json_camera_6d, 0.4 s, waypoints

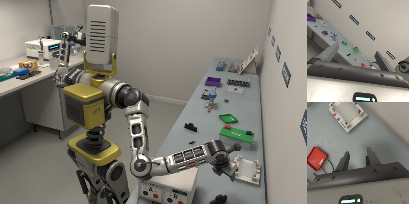R 316 312 1070, 38 63 67, 63 36 -69, 51. L -352 -396 1599, 99 12 -1, -1 -3 -100, 110. Base. Camera 833, 3 -91 -41
{"right": {"position": [0.316, 0.312, 1.070], "rotation": [0.681, -0.684, 0.263, 0.628, 0.360, -0.690], "gripper": 0.051}, "left": {"position": [-0.352, -0.396, 1.599], "rotation": [0.119, -0.993, 0.024, -0.010, -0.025, -1.000], "gripper": 0.110}, "base": [0.000, 0.000, 0.000]}

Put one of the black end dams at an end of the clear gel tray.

{"right": {"position": [0.259, 0.342, 1.020], "rotation": [0.795, -0.560, 0.232, 0.494, 0.375, -0.785], "gripper": 0.044}, "left": {"position": [-0.352, -0.396, 1.599], "rotation": [0.120, -0.993, 0.024, -0.010, -0.026, -1.000], "gripper": 0.110}, "base": [0.000, 0.000, 0.000]}
